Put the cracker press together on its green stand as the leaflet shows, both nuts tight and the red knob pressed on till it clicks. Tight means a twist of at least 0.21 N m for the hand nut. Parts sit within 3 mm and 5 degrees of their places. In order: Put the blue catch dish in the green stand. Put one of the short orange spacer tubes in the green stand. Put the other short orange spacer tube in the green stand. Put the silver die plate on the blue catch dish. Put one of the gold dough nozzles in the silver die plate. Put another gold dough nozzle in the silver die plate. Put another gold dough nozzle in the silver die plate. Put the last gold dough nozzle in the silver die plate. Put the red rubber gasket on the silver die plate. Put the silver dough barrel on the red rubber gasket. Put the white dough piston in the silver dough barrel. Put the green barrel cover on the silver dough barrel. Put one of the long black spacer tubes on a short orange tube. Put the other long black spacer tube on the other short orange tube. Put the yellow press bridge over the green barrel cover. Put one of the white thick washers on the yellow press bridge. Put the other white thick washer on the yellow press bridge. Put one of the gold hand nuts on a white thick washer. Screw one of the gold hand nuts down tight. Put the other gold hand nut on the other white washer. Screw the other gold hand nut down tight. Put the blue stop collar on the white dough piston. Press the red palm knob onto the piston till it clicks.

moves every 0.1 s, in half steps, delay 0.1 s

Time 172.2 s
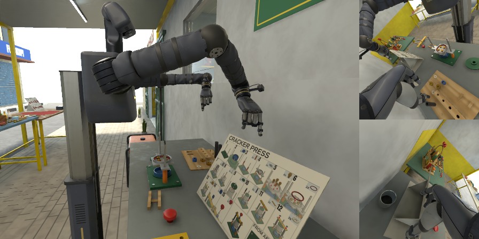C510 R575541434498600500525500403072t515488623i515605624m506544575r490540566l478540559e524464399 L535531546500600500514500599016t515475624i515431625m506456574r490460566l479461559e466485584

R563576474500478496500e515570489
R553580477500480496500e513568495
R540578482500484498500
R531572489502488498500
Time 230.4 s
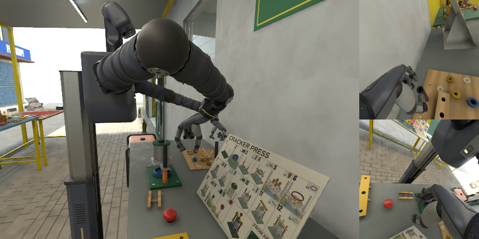C510 R508551408500600500409500542032t515523625i524570625m507570626r490540566l479539559e493480338 L559582540478594474424500565022t517479606i517428608m506457574r490460566l479461559e478513570

hold
L500500502
hold
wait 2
L498510498
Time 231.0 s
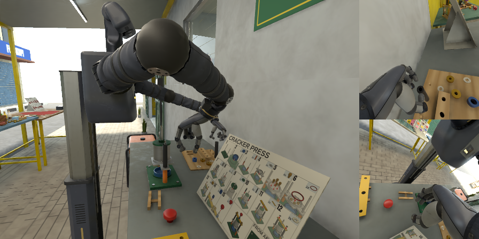C510 R508551408500600500409500542032t515523625i524570625m507570626r490540566l479539559e493480338 L559582541478594474424500565022t517479606i517428608m506457574r490460566l479461559e478513570

L498522498
L500528498
L500524500t500496500i500504500
L500516500t500495500i500505500
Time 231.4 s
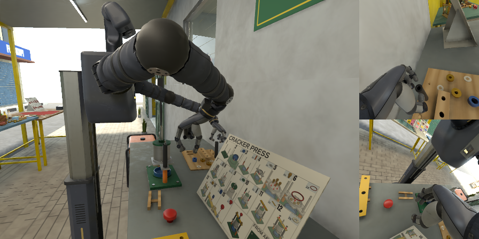C510 R508551408500600500409500542032t515523625i524570625m507570626r490540566l479539559e493480338 L558586540478594474424500565022t517479606i517428608m506457574r490460566l479461559e479515568

L500506500i500505500
L500502500i500505500
Lt500498500i500505500
Li501505500
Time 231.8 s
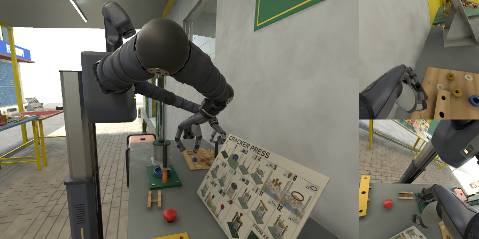C510 R508551408500600500409500542032t515523625i524570625m507570626r490540566l479539559e493480338 L558588540478594474424500565014t517474606i517433608m506457574r490460566l479461559e479516567

Lt501497500i501505500
Lt501497500i501505500
Lt500500499i500501500
Lt500499499i500502498m500500499r500500499
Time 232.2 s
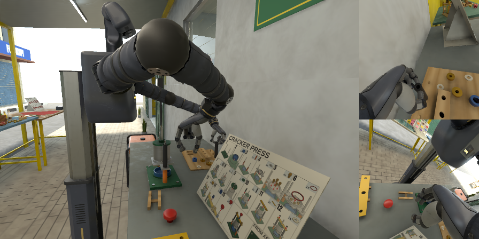C510 R508551408500600500409500542032t515523625i524570625m507570626r490540566l479539559e493480338 L558589540478594474424500565010t518472607i518438609m506457574r490460566l479461559e479516567

L500498500t500496498i501504497m500500497r500500497l500500497
L500490500t500494498i501506497l501500497
L500482500m500500497r500500497
L498472502t500495498i501508497m500500497r500500497l501499498e496478516
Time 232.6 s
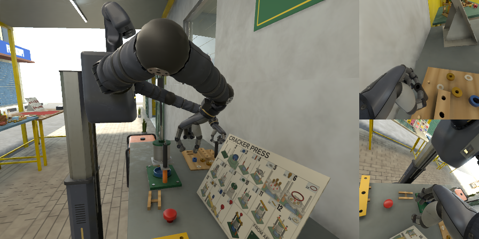C510 R508551408500600500409500542032t515523625i524570625m507570626r490540566l479539559e493480338 L558588540478594474424500565008t518471606i518438608m507457572r490460564l479461557e479516567

L498464500m500500497l500500498
L500468500m500500497r500500497l500500498
L500478500m500500497r500499497l500500498
L500488498
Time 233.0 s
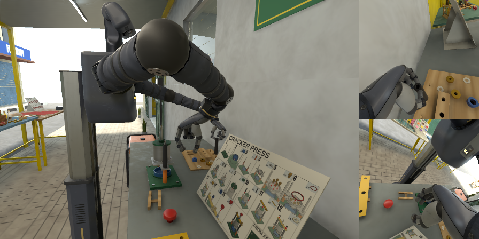C510 R508551408500600500409500542032t515523625i524570625m507570626r490540566l479539559e493480338 L558582540478594474424500565008t517470607i518438609m507456569r490460561l479460555e478511570

Lm500500497r500499497l500499498
L500498500
hold
Lm500499498r500499499l500499498
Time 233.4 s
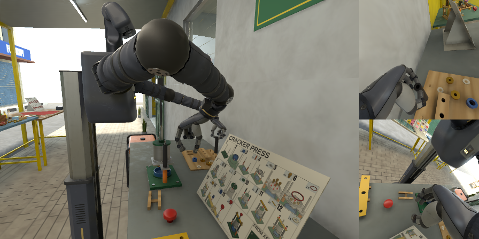C510 R508551408500600500409500542032t515523625i524570625m507570626r490540566l479539559e493480338 L558580540478594474424500565008t518470607i518438609m507456565r490459557l478459553e478511571

hold
L496492498
L488478495500504500500r500499499
L475462489500510500500
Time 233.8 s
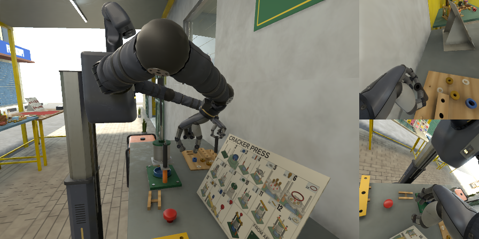C510 R508551408500600500409500542032t515523625i524570625m507570626r490540566l479539559e493480338 L558578540478594474424500565008t518470607i518438609m507455563r490458557l478458551e477510571

L458452480500514500500
L441444472500520500500
L427440467500528500500e462460538
L420438460498530500500
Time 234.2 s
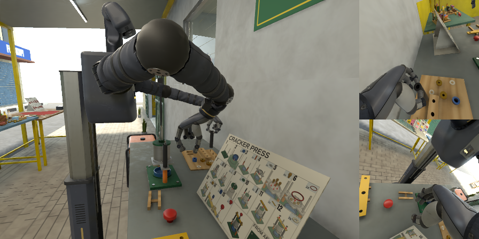C510 R508551408500600500409500542032t515523625i524570625m507570626r490540566l479539559e493480338 L547568535475594478433500575008t518470607i518438609m507455563r490457556l478458551e471505578

L416442457498532502500
L414444457498532502500
L414444457500532500500e468472523
L412446457500534500500e474474518
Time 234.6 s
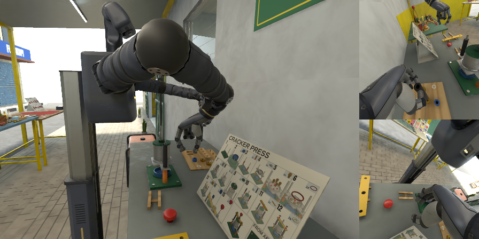C510 R508551408500600500409500542032t515523625i524570625m507570626r490540566l479539559e493480338 L529555526471594484453501588008t518470607i518438609m507455563r490457556l478458551e463498585

L412450457498534502500e479476514
L412452457498534502500
L410452455500534502500
L410452455500534502500
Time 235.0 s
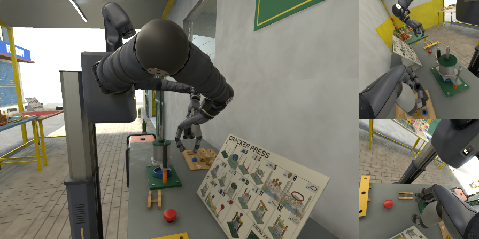C510 R508551408500600500409500542032t515523625i524570625m507570626r490540566l479539559e493480338 L509544516468594492477501597008t518470607i518438609m507455563r490457556l478458551e458493589

L408456455498534502500
L406458454498534502500e500486500
L406460454498536502500e508484497
L410468455498534502500e515488493
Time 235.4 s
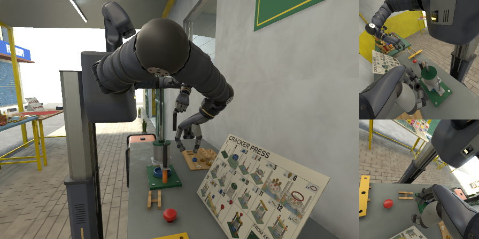C510 R508550408500600500409500542032t515523625i524570625m507570626r490540566l479539559e493480338 L489534507467594500502501600008t518470607i518438609m507455563r490457556l478458551e456490590

L416478457500532502500e519490492
L433492465500524500500e521494488
L458512478498516502500
L481518490498508502500
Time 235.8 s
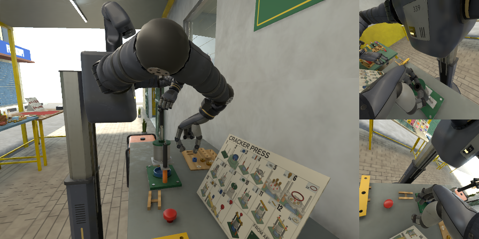C510 R508551408500600500409500542032t515523625i524570625m507570626r490540566l479539559e493480338 L472531498468595507523501597008t518470607i518438609m507455563r490457556l478458551e459487588

L494510497
hold
hold
hold
hold
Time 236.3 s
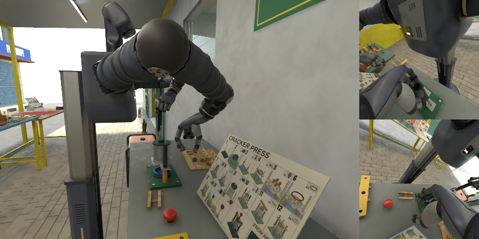C510 R508551408500600500409500542032t515523625i524570625m507570626r490540566l479539559e493480338 L471533498468594507526502597008t518470607i518438609m507455563r490457556l478458551e461489587

hold
L500500502
hold
hold
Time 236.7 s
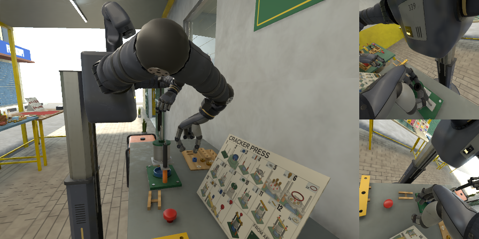C510 R508551408500600500409500542032t515523625i524570625m507570626r490540566l479539559e493480338 L471533498467594507525502597008t518470607i518438609m507455563r490457556l478458551e460489587

hold
L498502498500500498500
L498508498500500496500
L498512500
L500512502
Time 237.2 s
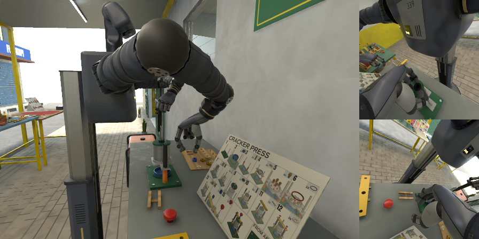C510 R508551408500600500409500542032t515523625i524570625m507570626r490540566l479539559e493480338 L471534497469595507525501597008t518470607i518438609m507455563r490457556l478458551e460489588

L500508502
hold
hold
hold
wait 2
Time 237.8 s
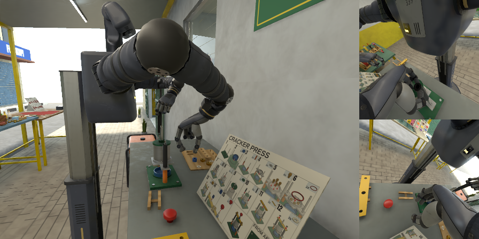C510 R508551408500600500409500542032t515523625i524570625m507570626r490540566l479539559e493480338 L471536498469595507526501597008t518470607i518438609m507455563r490457556l478458551e460490588

hold
L500512498
L500526498
L500546500
L500564500
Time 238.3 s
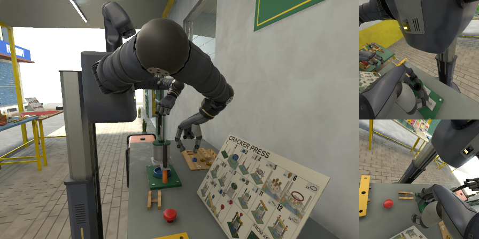C510 R508551408500600500409500542032t515523625i524570625m507570626r490540566l479539559e493480338 L471540497469595507526501597008t518470607i518438609m507455563r490457556l478458551e460491587

L500578500e502530496
L500582500e502528496
L500578500
L500570500
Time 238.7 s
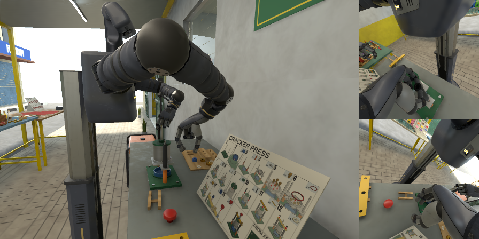C510 R508551408500600500409500542032t515523625i524570625m507570626r490540566l479539559e493480338 L471557498469595507526501597008t518470607i518438609m507455563r490457556l478458551e461498587

L500550500t499496497i502509495
L500528500t499497498i501507496
L498512500t499499499i500502499
L500504500t500501500i499499500
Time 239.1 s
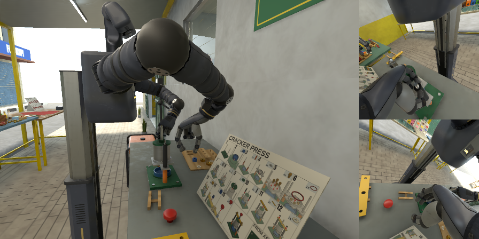C510 R508551408500600500409500542032t515523625i524570625m507570626r490540566l479539559e493480338 L471567498469595507526501597008t517470607i518438609m507455563r490457556l478458551e461504585

Lt500503500i500498500
Lt500504501i500496500
Lt500505500i500496500
Lt499507499i499491499m500501505r500500503l500501504
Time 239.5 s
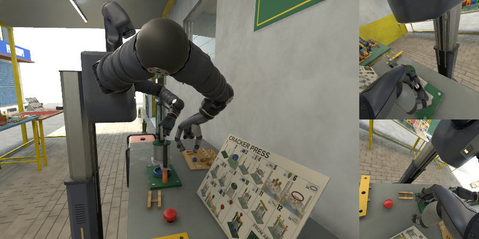C510 R508551408500600500409500542032t515523625i524570625m507570626r490540566l479539559e493480338 L471567498469595507525501597013t517473607i518435609m507455563r490457556l478458551e461504585

Lt499505499i499493499m500502507r500501504l500501503
Lm500501509r500502507l501502506
R498500498 L498498500m500500506r500501504l501501503
R493498489500506500500 L498484500m500499504r499500504
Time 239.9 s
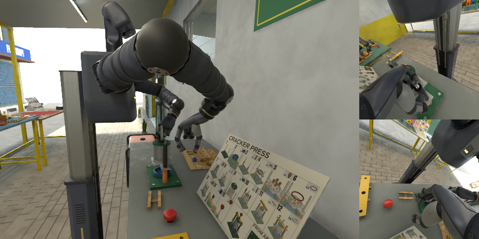C510 R508551408500600500409500542032t515523625i524570625m507570626r490540566l479539559e493480338 L471567498469595507526501597022t516479606i517427608m507457571r490459561l478460555e461504585

R486502477500514500500 L500466500r500500502l500500502
R474520461500522500500 L500444502r500500502
R465540446500530500500t500496500i500504501m500504500 L501430508498496498500m500500501r500500502e484460515
R460554438500534500500t500492500i500508501m500509500 L507434529498490496500r500500502l500500502e459462526
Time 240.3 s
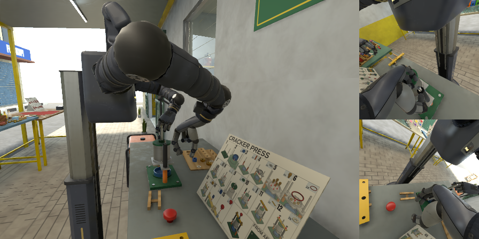C510 R504554402500600500416500554032t515523625i524570625m507570626r490540566l479539559e485483332 L471558498469595506525502597022t516479606i517427608m507456573r490459564l478460558e460501586

R460560438500536500500i500508500 L515442552499484494500r500501501e432466535
R460564440500536500500 L519448572499478490500r500501501
R460566442498536500500e405518480 L524450585499472488500
R460570440498536500500e419500488 L525452591499470488500
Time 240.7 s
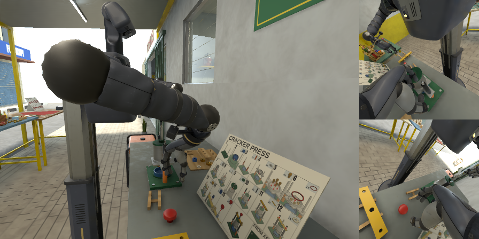C510 R496568388500600501434499575048t515516625i524579625m507579626r490540566l479539559e463492324 L475545510476597501511501599022t516479606i517427608m507456574r490460566l478461559e446493593

R462574438500536500500e431488491 L525456591501470488500
R462576438500536500500e446488497 L527460591503470488500
R464576440500534500500e468482497 L529460591503470486500
R469574447500530498500e496476500 L527464593503470486500e458494498
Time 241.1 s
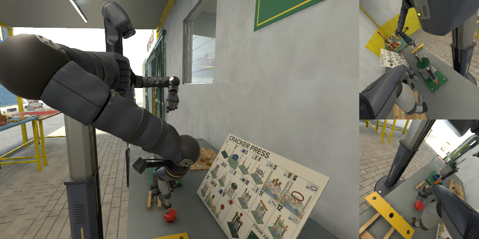C510 R487584374500600501457499590049t515515625i524579625m507579626r490540566l479539559e447491322 L480535531486599497487501599022t516479606i517427608m507456574r490460566l478461559e423489597

R474568455498526498500e514480501 L527470595505470486500
R483554470498518500500e524490502 L527478593505470486500
R490538483500510500500e524498500 L526486585505472488500
R497520494e516500502 L518502560505480492500
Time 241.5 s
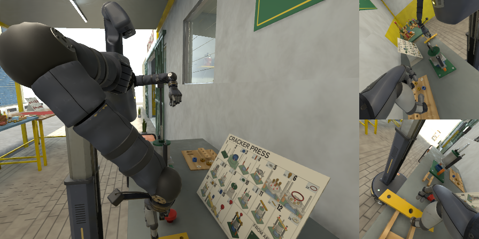C510 R482598365500600500473500596049t515515625i524579625m507579626r490540566l479539559e449487322 L486529551496600498465500594022t516479606i517427608m507456574r490460566l478461559e409488596

L511512535503488494500
L505510515502494496500
L502504504
hold
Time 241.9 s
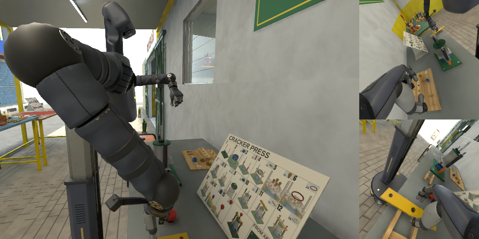C510 R482599365500600500474500597049t515515625i524579625m507579626r490540566l479539559e452487322 L489530558500600500458500591022t516479606i517427608m507456574r490460566l478461559e404488595

hold
hold
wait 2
R500508500
R500516500
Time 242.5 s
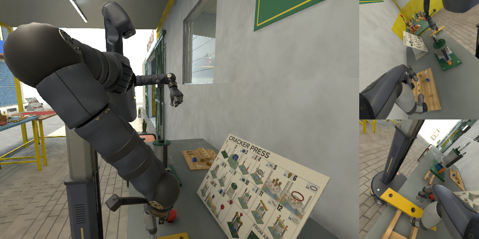C510 R482599365500600500474500596049t515515625i524579625m507579626r490540566l479539559e451487322 L489531558500600500458500591022t516479606i517427608m507456574r490460566l478461559e405488595

R502522500
R502526500
R500524500
R500518500t500506500i500496500m500495500
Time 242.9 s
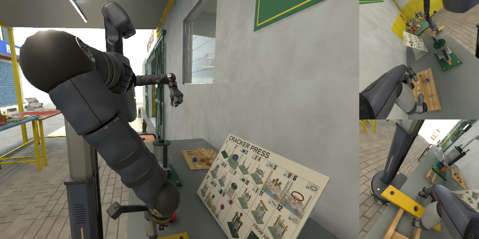C510 R482604365500600500474500596049t515515625i524579625m507579626r490540566l479539559e456489323 L489531558500600500458500591022t516479606i517427608m507456574r490460566l478461559e405488595

R498510500t500507500i500495500
R500506500t500507500m500494500
R500502500t500505500i500495500m500494500
Rt500505500i500495500m500494500
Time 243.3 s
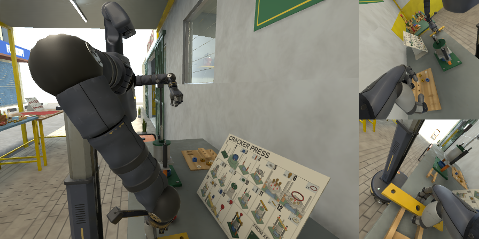C510 R482607365500600500474500596038t515521625i524575625m507574626r490540566l479539559e459490323 L489531558500600500458500591022t516479606i517427608m507456574r490460566l478461559e405488595

Rt500500499i500495500m500494500
Ri500498500m500500499
Rt501510498i499497499m499496498r500500499
Rt501520496i499495499m499493497r500500497l500501498
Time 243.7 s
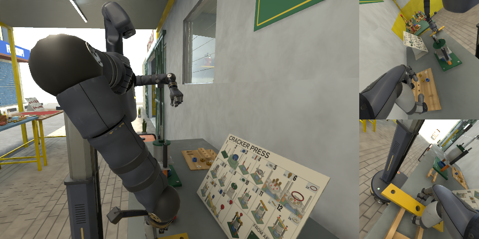C510 R482607365500600500474500596034t515521624i524570625m507570626r490540566l479539559e459490323 L489531558500600500458500591022t516479606i517427608m507456574r490460566l478461559e405488595

Rt502525494i499492498m499489497l501500497
Rt502522494i499490498r500500497
Rr500500497l501501498
Rt501521494m500488496r500500497l501500498
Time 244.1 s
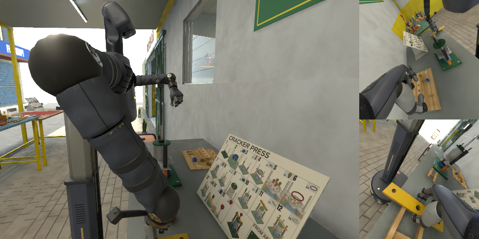C510 R482607365500600500474500596031t515525624i524571625m506570625r490540563l479539557e459490323 L489531558500600500458500591022t516479606i517427608m507456574r490460566l478461559e405488595

Rr500500497l500500498
Rm500489496r500500497l500500498
hold
Rr500501497l500501498
R500498500
R500490500
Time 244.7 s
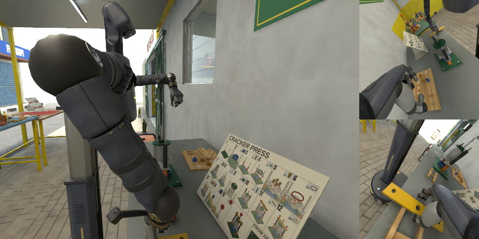C510 R482607365500600500474500596031t515525624i524571625m506570625r490540558l479540553e459490323 L489531558500600500458500591022t516479606i517427608m507456574r490460566l478461559e405488595

R500480500r500501499l500501499e486488497
R500476500e484486498
R498478500e486488499 Le500498500
R500486500r499501499l500501499
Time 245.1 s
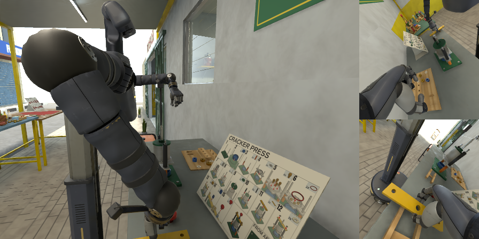C510 R482603365500600500474500596031t515525624i524571625m507570625r490541557l478541552e456488323 L489530558500600500458500591022t516479606i517427608m507456574r490460566l478461559e405487595

hold
hold
hold
R499484506500498500500
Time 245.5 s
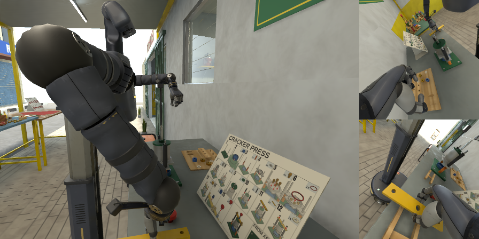C510 R482602365500600500474500596031t515525624i524571625m507570625r490542556l478542551e455487323 L489531558500600500458500591022t516479606i517427608m507456574r490460566l478461559e404488595

R499468514500494500500
R497454528500490500500
R498446540500484500500
R499440552500478500500
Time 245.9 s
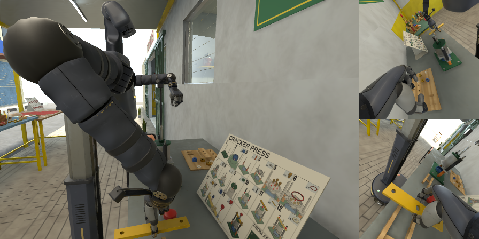C510 R482594369500600500468500595031t515525624i524571625m507570625r490542556l478542551e452485322 L489531558500600500458500591022t516479606i517427608m507456574r490460566l478461559e404488595

R498436562500476500500
R497432570500472500500
R496432576500470500500
R498434580500468500500
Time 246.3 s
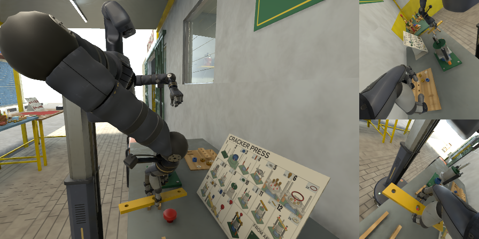C510 R481580383501600500450500586031t515525624i524571625m507570625r490542556l478542551e450483322 L489531558500600500458500591022t516479606i517427608m507456574r490460566l478461559e405488595

R498434580500468502500
R498436580500468502500
R498438582502468500500
R498438584502466500500
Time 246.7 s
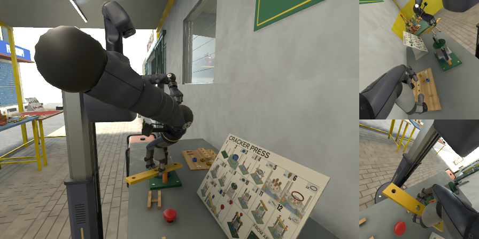C510 R481566401500600500430500571031t515525624i524571625m507570625r490542556l478542551e461488323 L489531558500600500458500591022t516479606i517427608m507456574r490460566l478461559e405488595

R496440584500466500500
R495442586500466500500
R497444586502466500500
R497444588502466502500e630510591
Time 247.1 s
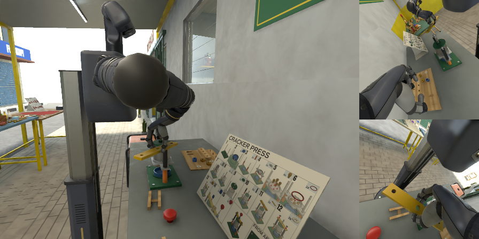C510 R480552420501600500414501550031t515525624i524571625m507570625r490542556l478542551e484495332 L489531558500600500458500591022t516479606i517427608m507456574r490460566l478461559e405488595

R497446588500464502500e628498609
R495448588500464500500e613490618
R495452588502466500500
R495456588502466500500
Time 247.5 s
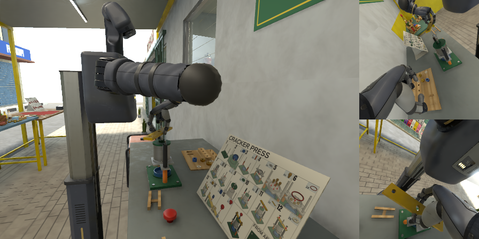C510 R479541439500600500403500525031t515525624i524571625m507570625r490542556l478542551e511496356 L489531558500600500458500591022t516479606i517427608m507456574r490460566l478461559e405488595

R495458588502464500500
R495464588500464500500
R497472588500464500500
R496484584502466500500
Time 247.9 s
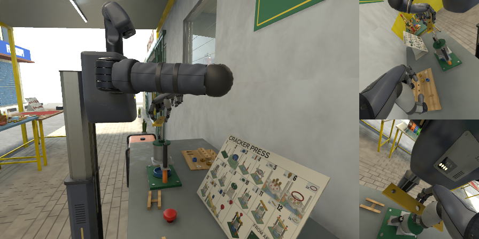C510 R478533456500600500400500502031t515525624i524571625m507570625r490542556l478542551e526492385 L489531558500600500458500591022t516479606i517427608m507456574r490460566l478461559e405488595

R496496578502470500500
R498518564500474500500
R497536548500480500500
R497540526502488498500
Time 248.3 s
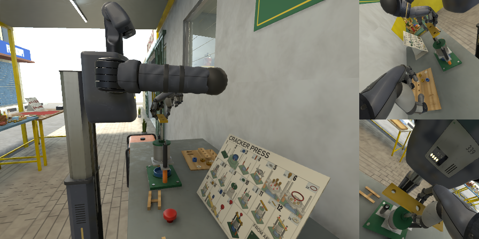C510 R477533473499600500402499478031t515525624i524571625m507570625r490542556l478542551e528492410 L489531558500600500458500591022t516479606i517427608m507456574r490460566l478461559e405488595

R499534510
R500518500
hold
hold
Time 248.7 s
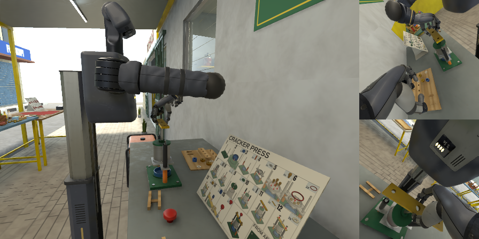C510 R477540477500600501404500473031t515525624i524571625m507570625r490542556l478542551e527496415 L489531558500600500458500591022t516479606i517427608m507456574r490460566l478461559e405488595

hold
hold
hold
hold
R500504500t500521494r500501500
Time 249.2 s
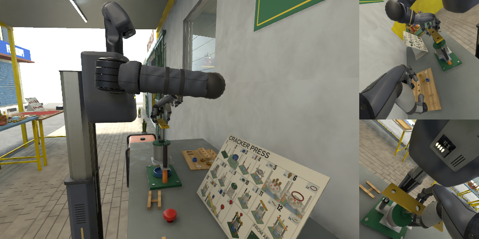C510 R477540477500600501404500473031t515525624i524571625m507570625r490542556l478542551e527496414 L489531558500600500458500591022t516479606i517427608m507456574r490460566l478461559e405488595

R500508500500498502500
R500512500
R500512500
hold
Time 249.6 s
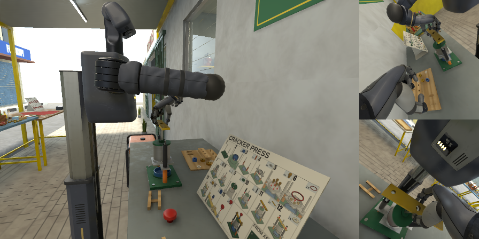C510 R477542477499600501404499472031t514525624i524570625m507570625r490543556l478542551e527497414 L489531558500600500458500591022t516479606i517427608m507456574r490460566l478461559e405488595

R500502498
hold
hold
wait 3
R500506500500502500500
